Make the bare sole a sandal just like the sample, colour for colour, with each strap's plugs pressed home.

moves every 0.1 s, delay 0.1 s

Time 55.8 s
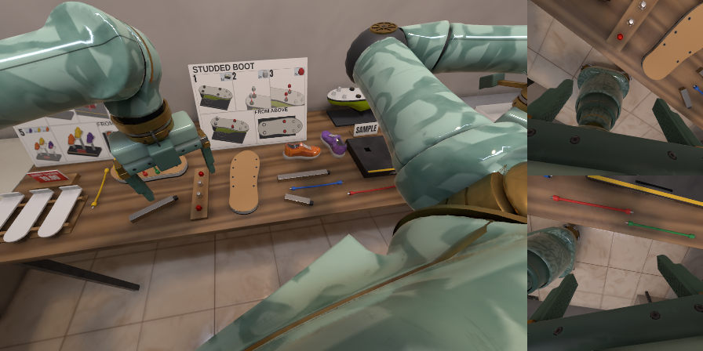C552 R617578323500600500584500554110e549532341 L461574304500600500584500554110e404524259

hold
B501501498
B504505491
B509509483
R499499500 L499500500 B514513475
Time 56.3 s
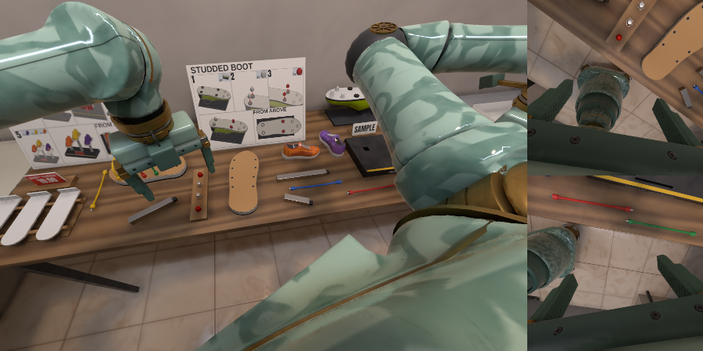C552 R617578323500600500584500554110e548532341 L460574305500600501584500554110e403525260

B517517468
B520520461
B523522456
B526523452
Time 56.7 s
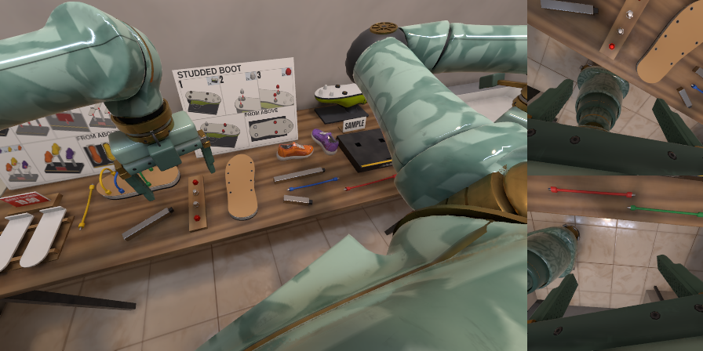C552 R617578323500600500584500554110e549532341 L461574305500600500584500554110e404525260

B527525451
B526525451
B525524452
B524523455
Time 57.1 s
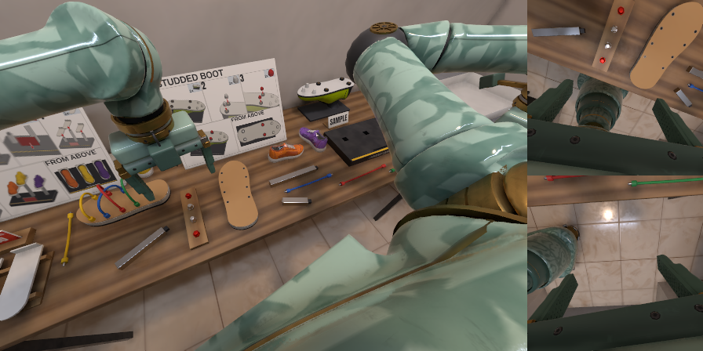C552 R617578323500600500584500554110e549532341 L461574305500600500584500554110e404525260

B522521459
B519518465
B515514473
B510510481
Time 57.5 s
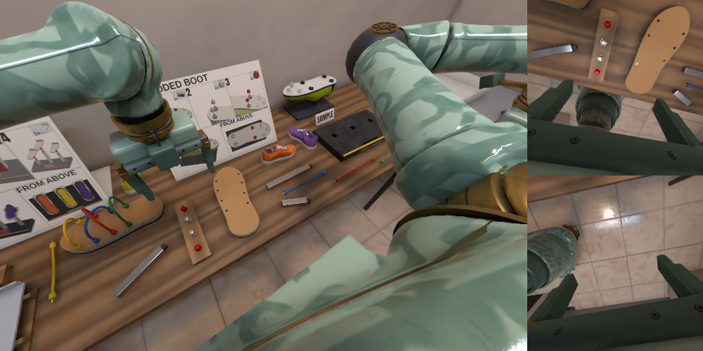C552 R617578323501600500584500554110e549532341 L461574305500600500584500554110e404524259

R501500499 B505506489
hold
hold
hold
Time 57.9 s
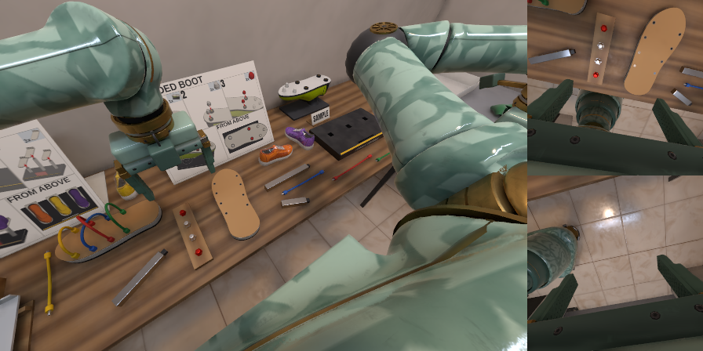C552 R617578323500600500584500554110e549532341 L461574305500600500584500554110e404524259

hold
hold
hold
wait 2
R501498499500500499500
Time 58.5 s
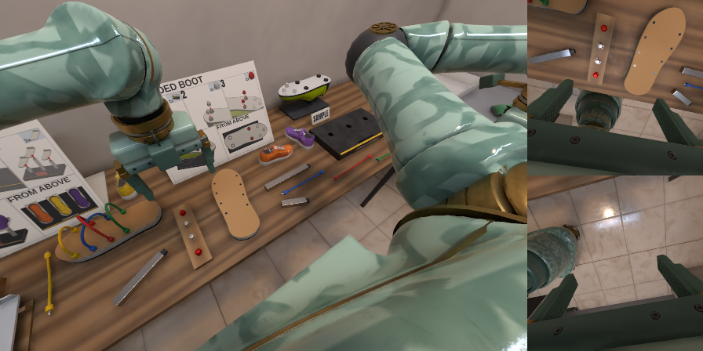C552 R617578323500600500584500554110e549532341 L461574305500600500584500554110e404524259

R502496498499501498500
R503493496498501497500
R505490495498501496500e498507501
R506487494497502494500e500509500
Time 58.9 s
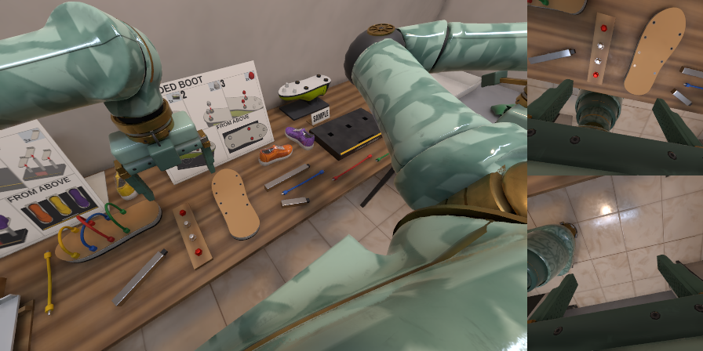C552 R618575321505600498585497553110e548533341 L461574305500600500584500554110e404524259

R507485493496503493500e499510500
R506482493496503491500e497513500
R506478493496503489500e496515500
R505475493495504488500e497516499
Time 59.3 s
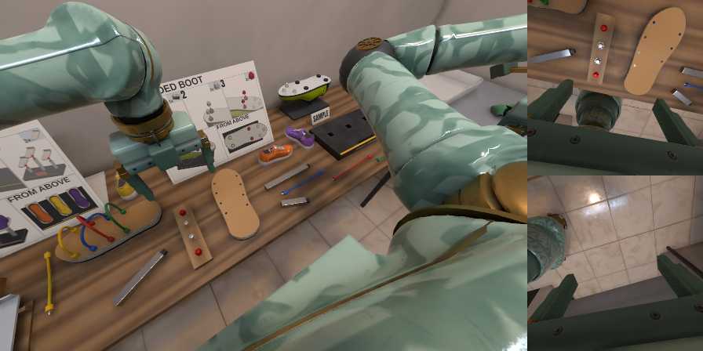C552 R621568319518598492586489550110e547539341 L461574304500600500584500554110e404524259

R504472493495504487500e497518499
R502470494495504485500e497521498
R499468497495504484500e497523497
R496466499495504483500e496524497
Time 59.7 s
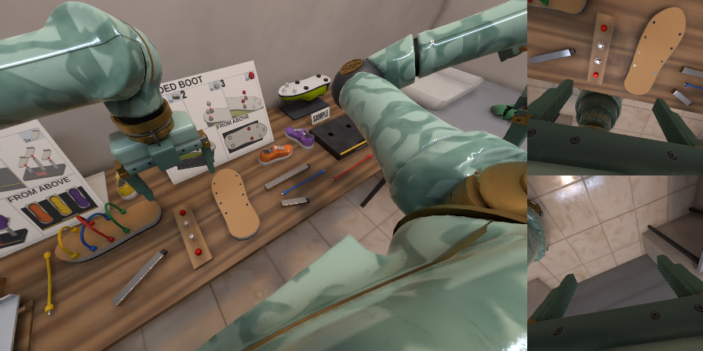C552 R622555317538591483585473546110e546548340 L461574305500600500584500554110e404525259

R492465501495503481500e496526495
R487465503495502480500e496528494
R482466506496502479500e497530492
R477468509496501478500e498532490
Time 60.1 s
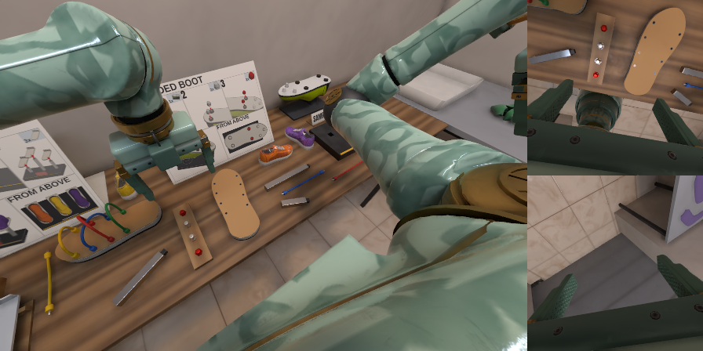C552 R616540318562574476575452545110e544559338 L461574305500600500584500554110e404524259

R471470511497499476500e498534488
R465475514497497476500e499535486
R460480516498496476500e500536483
R456487516499494475500e502537479
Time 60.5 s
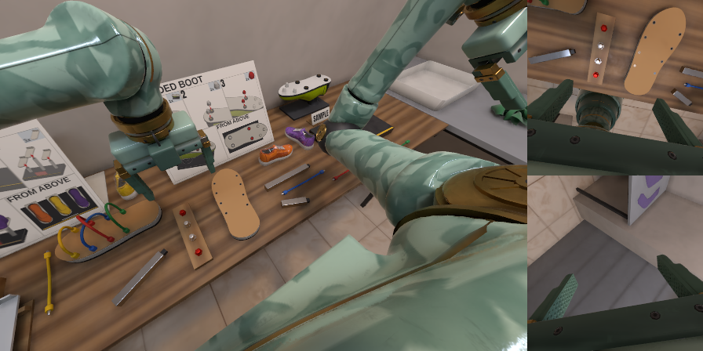C552 R601529324585546476552430550110e543574331 L461574304500600500584500554110e404524259

R452494516499491475500e503538476
R449501516498489476500e504537474
R447506516498486476500e509534473
R448504520498484473500
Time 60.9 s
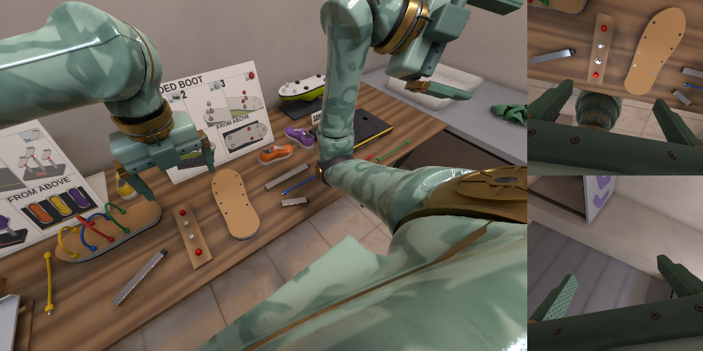C552 R579529331599511492514419557110e546590320 L461574304500600500584500554110e404524259

R450498529496484468500
R448494539491484461500
R446496545482487453500e556496497
R447501547467497444500e562489497
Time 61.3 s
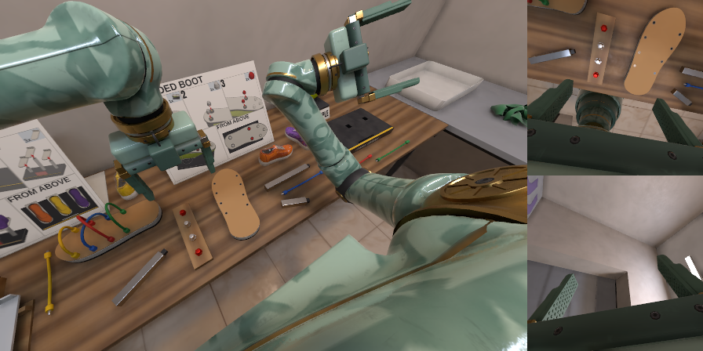C552 R556528346588456518456437564110e563594316 L461574305500600500584500554110e404524259

R450506546455513437500e563481497
R453513545453525432500e559475496
R454525545457530429500e553472495
R454538544465528429500e546470495
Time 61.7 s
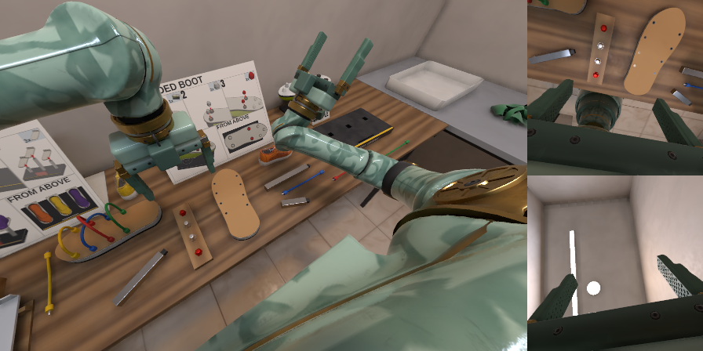C552 R535534366529417547468538587110e587585314 L461574305500600500584500554110e404525259

R455543537476520434500e536471497
R454536524486508445500e524477499
R450523511493496459500e512486502
R445510502497488469500e502493504
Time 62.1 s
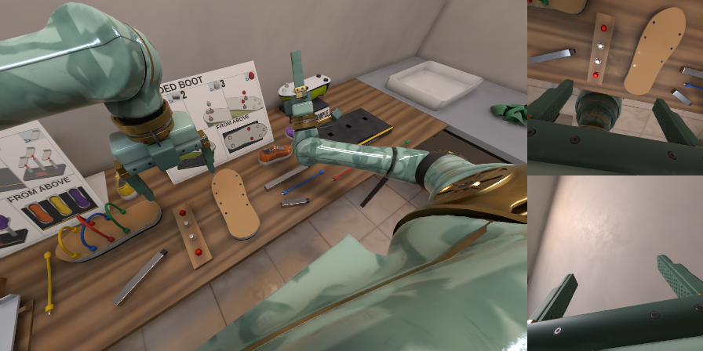C552 R514549376472429564524559577110e596577314 L461574305500600500584500554110e404525259

R443505495498484475500e498496505
R446506490497482477500e496496506
R449509487497481477500e496497506
R453512485497482477500e496497506
